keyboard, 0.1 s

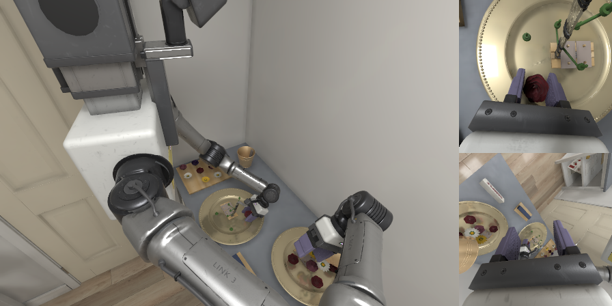R 206 566 265, -57 82 -12, -81 -58 -8, 60. L 85 935 611, -62 76 -18, -29 0 96, 37. Base. Camera 975, 0 66 75, 100 0 0

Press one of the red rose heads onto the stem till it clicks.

L> x1
